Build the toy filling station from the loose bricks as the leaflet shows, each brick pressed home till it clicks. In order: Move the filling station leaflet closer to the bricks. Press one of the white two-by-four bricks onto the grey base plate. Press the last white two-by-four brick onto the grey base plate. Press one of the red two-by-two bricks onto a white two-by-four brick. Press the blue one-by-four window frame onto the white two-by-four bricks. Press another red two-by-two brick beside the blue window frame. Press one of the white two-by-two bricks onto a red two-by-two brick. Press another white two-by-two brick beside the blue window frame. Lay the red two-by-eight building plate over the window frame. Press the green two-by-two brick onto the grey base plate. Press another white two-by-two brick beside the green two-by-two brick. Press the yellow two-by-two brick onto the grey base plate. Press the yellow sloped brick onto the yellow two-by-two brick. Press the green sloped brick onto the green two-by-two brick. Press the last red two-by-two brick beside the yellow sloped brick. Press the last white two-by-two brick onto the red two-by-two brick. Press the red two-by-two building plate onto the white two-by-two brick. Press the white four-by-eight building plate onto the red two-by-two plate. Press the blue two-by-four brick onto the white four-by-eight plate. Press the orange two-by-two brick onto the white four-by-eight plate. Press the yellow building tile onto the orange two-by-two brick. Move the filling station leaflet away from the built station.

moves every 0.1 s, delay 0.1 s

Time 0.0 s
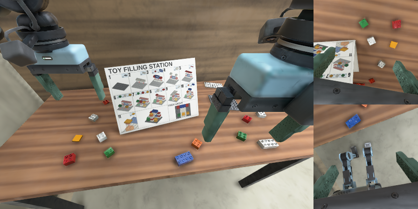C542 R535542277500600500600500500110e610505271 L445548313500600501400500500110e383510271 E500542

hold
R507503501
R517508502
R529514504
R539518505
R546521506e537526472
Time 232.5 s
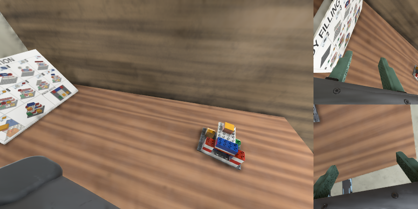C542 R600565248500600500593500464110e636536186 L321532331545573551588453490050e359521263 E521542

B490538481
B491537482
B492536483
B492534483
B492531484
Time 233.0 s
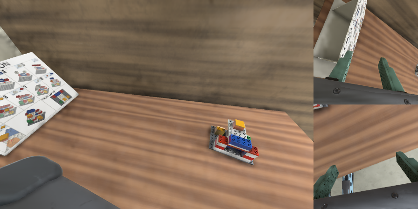C542 R600565248501600500593500464110e636536185 L321532331545573551588453490050e359521263 E521542

B493528486
B494525488
B494522489
B495519491
B496514493
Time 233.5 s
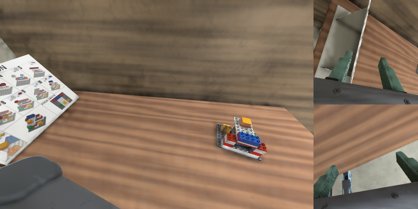C542 R600565248501600500593500464110e635536185 L321532330545573551588453490050e358521263 E521542

B497510495
B499506497
hold
hold
hold
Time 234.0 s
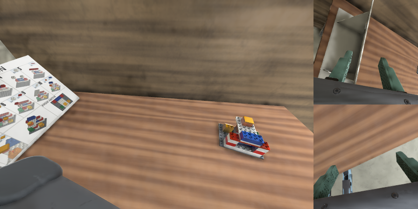C542 R600565248501600500593499464110e634536185 L321532331545573551588453490050e357521264 E521542

hold
hold
hold
hold
L501506501
L502513503
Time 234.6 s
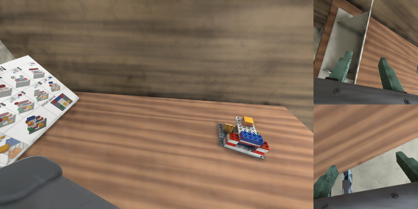C542 R600565248501600500593500464110e634536185 L321532331545573551588453490050e357521264 E521542

L503517505500501500500
L503519505
L503515504500501500500e496511495
hold
L500501500
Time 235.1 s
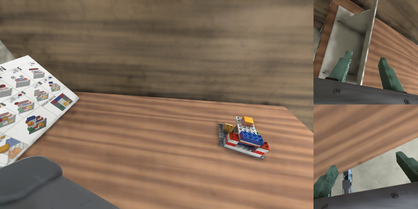C542 R600565248501600500593500464110e634536185 L322541332545573551588453489050e355530262 E521542

hold
hold
hold
L505505504500500501494
L510511508
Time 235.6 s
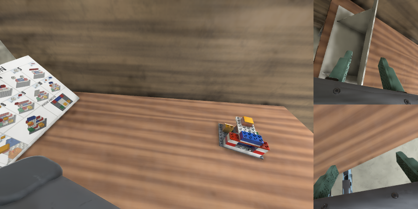C542 R600566248501600500593500464110e634536185 L323541333545573551588453489049e354529261 E521542

L513515511
L514518512
L514518512
L512515510
L507508505
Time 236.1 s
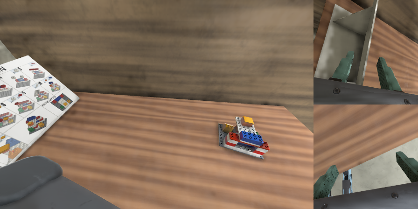C542 R600566248501600500593500464110e634536185 L330550339545574551588454489044e352534256 E521542

L502503502
hold
L500500500500500500460
L500500500500500500460
L500500500500500500463
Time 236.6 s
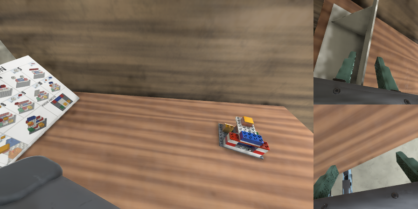C542 R600566248501600500593500464110e634536185 L331552340545573551588454489030e352534255 E521542

hold
hold
hold
hold
hold
L499491500
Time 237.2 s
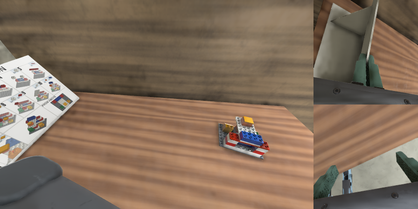C542 R600566248501600500593500464110e634536185 L331552340546573551587452489002e352534255 E521542

L501482500
L509480500500501500500
L518482499501503498500
L532488498501508499500
L545494498501512499500
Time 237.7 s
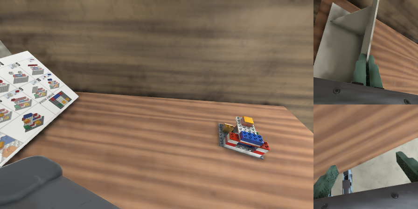C542 R600566248501600500593500464110e634536185 L335545339546574549588454488002e353533256 E521542

L553498498500514499500
L554498497500515499500
L555499497500516500500
L555499497501515499500
L555499498501515499500e500504505
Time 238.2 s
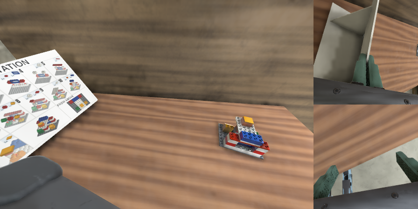C542 R600566248501600500593500464110e634536185 L361544338557574536582454466002e352533251 E521542

L554498497500515499500e501506510
L554498498500515499500e502504513
L554499498500515499500e503505515
L554499497500515500500e505504521
L554499497500515500500e506505524
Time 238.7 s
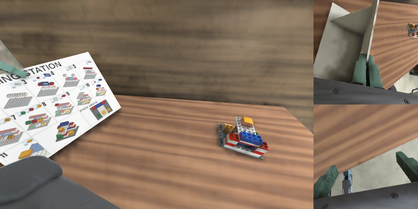C542 R600566248501600500593499464110e634536185 L391544337565573520569454445002e353535256 E521542

L553499497500515499500e507507525
L553497498500514498500
L553499497500514499500
L553499497500515500500
L553499497500515500500
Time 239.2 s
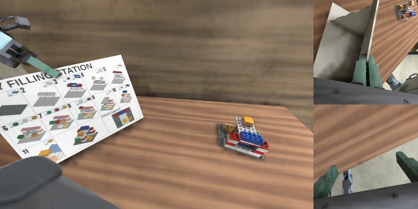C542 R600565248501600500593500464110e634536185 L419544336568574502552454428002e357538271 E521542

L552499498500514499500
L552499497500515499500
L552499497499515499500
L552499498499514499500e532503537
L552499497500514499500
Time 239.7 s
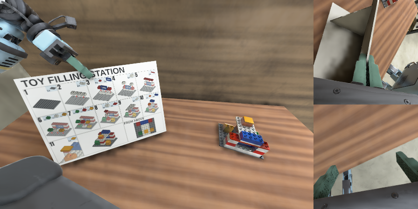C542 R600565248501600500593499464110e634536185 L448544334565574483530454417002e371543293 E521542

L551499497500514499500
L547499497499514499500
L538500498499511499500
L526500499500507499500
L512499499
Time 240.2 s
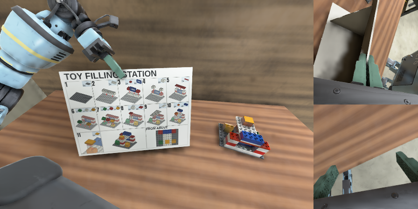C542 R600565248501600500593500464110e634535185 L473543333559574467508453412002e390543309 E521542

hold
L500499500499500500500
hold
hold
L501505500
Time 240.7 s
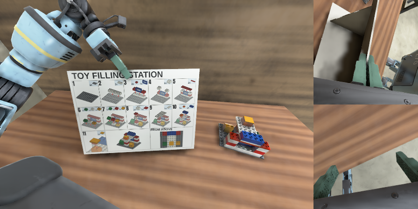C542 R600565248501600500593500464110e634535185 L476543332558574465506453412002e394543311 E521542

L501511500
L502515501499501499500
L502515501
L502512500
L500507499
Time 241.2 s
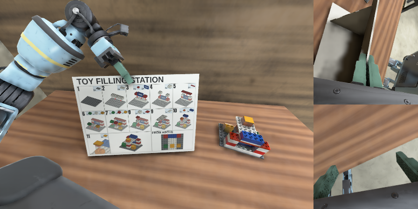C542 R600565248501600500593500464110e634535185 L477549333558573464505453412002e393546311 E521542

hold
hold
hold
L500501500501500501538
hold
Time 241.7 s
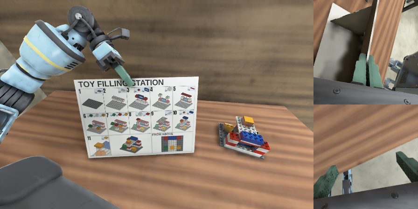C542 R600565248501600500593500464110e634535185 L477551333558573464505453412002e392547310 E521542

hold
hold
hold
hold
L498497502500500500510
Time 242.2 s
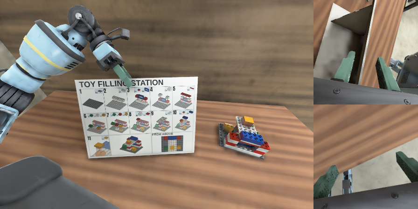C542 R600565248501600500593500464110e634535185 L477551333558574465505453412040e392547310 E521542

L493490505
L487480507
L484470509
L484465509
L488465508500501500500
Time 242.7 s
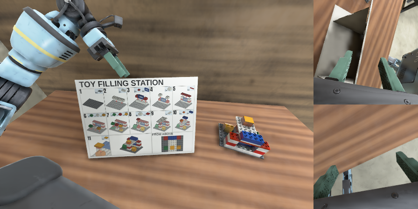C542 R600565248501600500593500464110e634535185 L472541336558573465505453412050e393543311 E521542

L493474504
L497488502
hold
hold
hold
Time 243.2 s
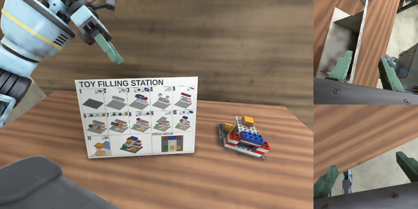C542 R600565248501600500593500464110e634535185 L469533338558573464505453412050e396538312 E521542

hold
hold
hold
hold
hold
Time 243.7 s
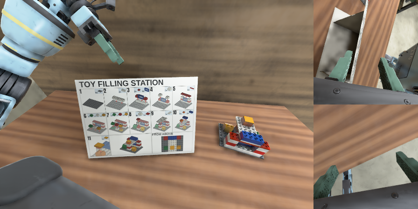C542 R600565248501600500593500464110e634535185 L469533338558573464505453412050e396538312 E521542

done
